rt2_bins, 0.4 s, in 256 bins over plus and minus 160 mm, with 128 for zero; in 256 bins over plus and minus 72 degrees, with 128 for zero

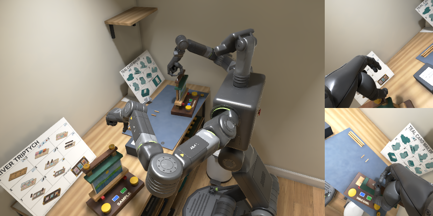R 429 -312 1131, -35 -3 -94, 93 12 -35, 8, tips 17 31 107, 18 62 108, 7 44 64, -10 42 57, -22 42 52. L 457 285 1176, 26 -5 -96, -94 20 -26, 55, tips 15 -12 124, 24 -82 125, 7 -82 125, -10 -40 66, -22 -39 60. Base. Camera -129 891 1860, 40 -70 -59, -89 -45 -7

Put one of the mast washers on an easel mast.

0 129 129 117 128 129 128 255 128 128 128 128 128 128 128 128 128 128 128 128 128 128 128 128 128 128 128 128 128 108 128 128 128 128 128 128 128 128 128 128 128 128 128 128 128 128 128 128
